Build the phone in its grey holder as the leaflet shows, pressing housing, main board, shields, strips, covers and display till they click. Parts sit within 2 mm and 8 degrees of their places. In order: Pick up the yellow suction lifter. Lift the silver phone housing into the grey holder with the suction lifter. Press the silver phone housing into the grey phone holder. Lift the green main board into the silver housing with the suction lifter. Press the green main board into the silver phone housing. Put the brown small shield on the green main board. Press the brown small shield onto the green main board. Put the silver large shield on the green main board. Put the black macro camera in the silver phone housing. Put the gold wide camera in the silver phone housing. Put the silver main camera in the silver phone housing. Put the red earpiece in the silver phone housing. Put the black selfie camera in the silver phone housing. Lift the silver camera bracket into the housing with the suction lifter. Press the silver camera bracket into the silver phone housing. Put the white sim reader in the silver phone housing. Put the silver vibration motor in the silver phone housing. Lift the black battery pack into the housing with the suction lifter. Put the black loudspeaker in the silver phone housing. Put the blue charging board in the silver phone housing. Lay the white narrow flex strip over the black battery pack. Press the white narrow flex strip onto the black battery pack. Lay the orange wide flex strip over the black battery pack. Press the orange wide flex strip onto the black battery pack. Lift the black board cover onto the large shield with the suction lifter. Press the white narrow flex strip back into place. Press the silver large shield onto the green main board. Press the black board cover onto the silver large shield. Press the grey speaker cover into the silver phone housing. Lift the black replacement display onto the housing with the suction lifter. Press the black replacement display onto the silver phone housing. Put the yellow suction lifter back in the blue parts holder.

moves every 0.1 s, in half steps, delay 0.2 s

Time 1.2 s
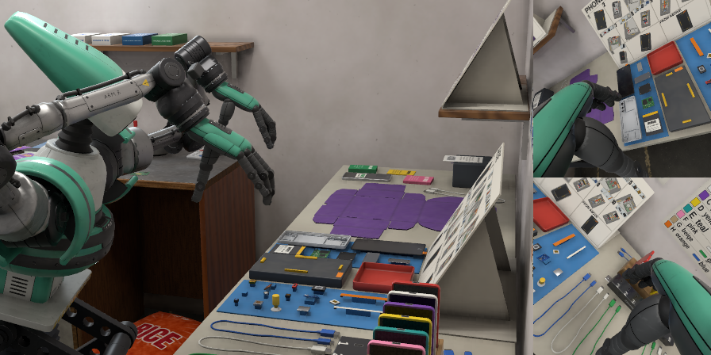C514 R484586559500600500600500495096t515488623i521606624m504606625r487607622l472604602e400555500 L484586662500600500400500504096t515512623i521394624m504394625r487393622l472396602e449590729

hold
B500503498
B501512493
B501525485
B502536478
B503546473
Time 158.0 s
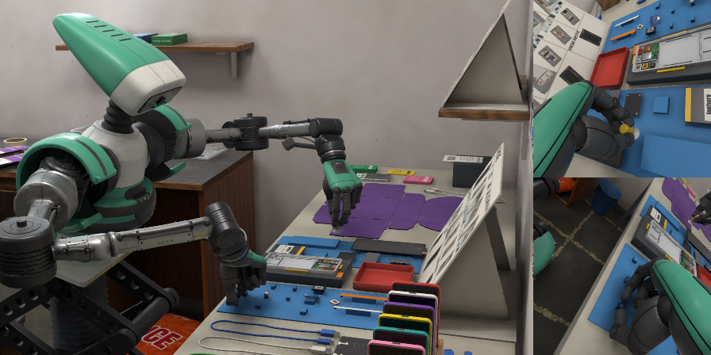C514 R482652595500600500529500596004t517533607i518562608m506543574r490540566l478539560e401604543 L537634674500600500469500595005t515464625i524444626m506444625r490457556l478459551e486601766

Rt500504500i500495500
hold
Rt500504500i500495500
Ri500495500
Ri500495500
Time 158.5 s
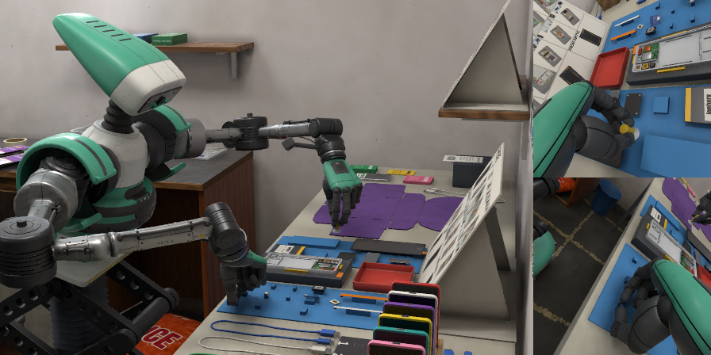C514 R482652595500600500529500596000t517536607i518557608m506543574r490540566l478539560e401604542 L537634674500600500469500595005t515464625i524444626m506444625r490457556l478459551e486601766

Rt500497499i500499499
Rt501500498i501498498m500500498r500500498l501501498
Rt501502497i501498497m500500497r500500497
Rt501504498i501496498m500500497l501501497
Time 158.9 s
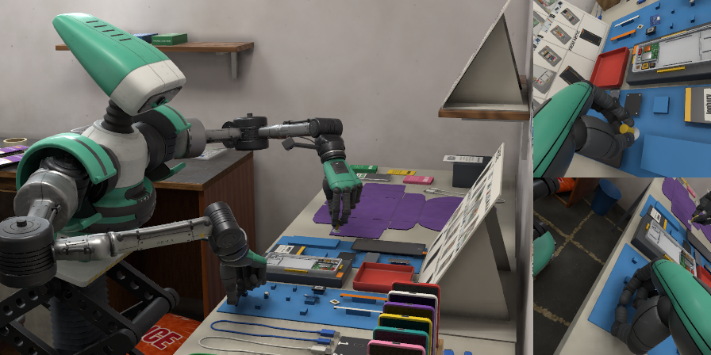C514 R482652596500600500529500596000t517535606i519555608m506543574r490540566l478539560e401604543 L537634674500600500469500595005t515464625i524444626m506444625r490457556l478459551e486601766

Rt500503499m500500497r500500497
Rm500500497r500500497l500500498 Lt500488496i499507497
Rm500500497l500500498
Rm500500497r500500497l500500498
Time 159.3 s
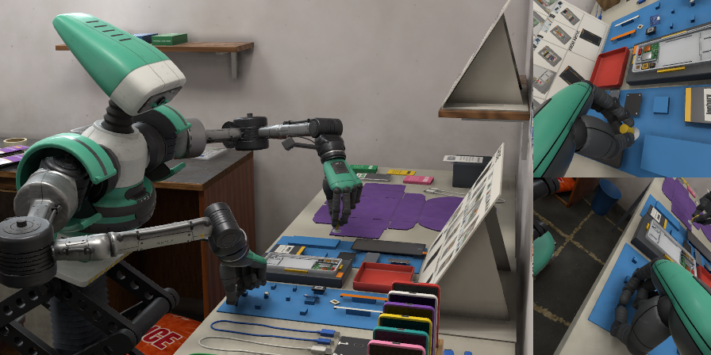C514 R482652595500600500529500596000t518535606i519554607m507543570r490540562l479540556e400604542 L537634674500600500469500595005t515464625i524445626m506444625r490457556l478459551e486601766

R500492500m500500497l501501498
R499476503
R499462503t500504499m500501498r500501498l500501498
R501454502 Lt502491497i498505498m500504498
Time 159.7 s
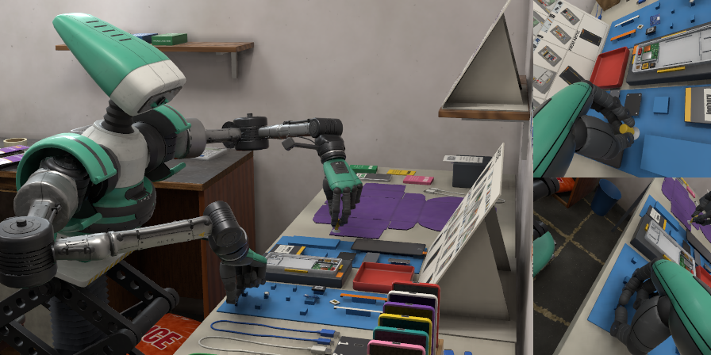C514 R482651595500600500529500596000t518535606i519554607m507543567r490540560l479540554e401603542 L537634674500600500469500595004t514464625i525445626m506444625r490457556l478459551e486602766

R516458512 Lr500501501l500500501
R541470529500502500500t500504498m500500499r500501499
R564482542e577506511
R577492551500502500500
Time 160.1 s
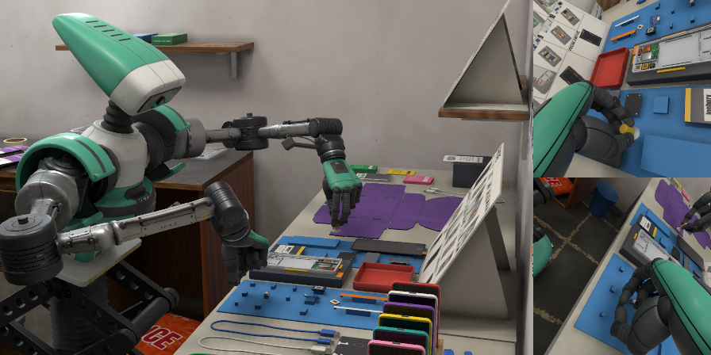C514 R485642598501600500529500596000t518535607i519554607m507544565r490541558l478541553e403602543 L537634674500600500469500595005t515464625i525445626m506444625r490457556l478459551e486601766

R581498556500502500500
R581500556500502500500
R583500555499502498500
R583500557499504498500
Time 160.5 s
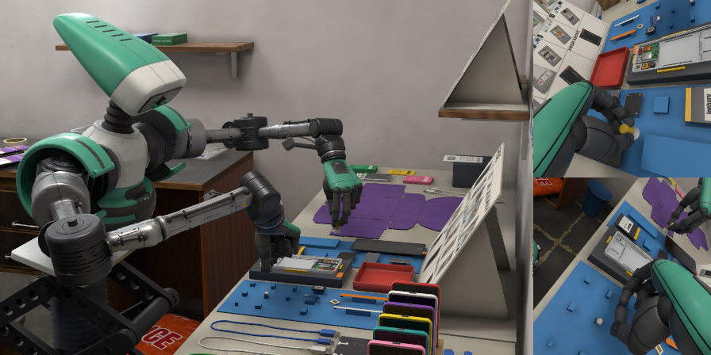C514 R501640609500600500530500595000t518535607i519554607m507544565r490542558l478541552e421605547 L537634674500600500469500595005t515464625i524445626m506444625r490458557l478459552e486602766

R583500557e579496550
R583500557499502498500e575492556
R580502554e570494562
R575510551499502498500e564498563
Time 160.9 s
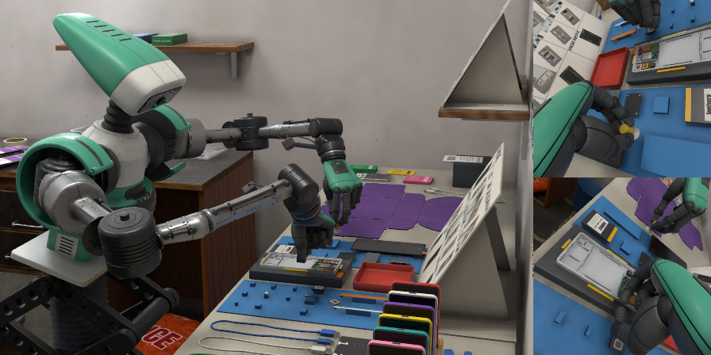C514 R521640623499600500532500595000t517535607i519554607m507544565r490542558l478541552e444605561 L537634674500600500469500595005t515464625i524445626m506444625r490458557l478459552e486601766

R558520538
R529536520
R508534504
R499518498501502497500
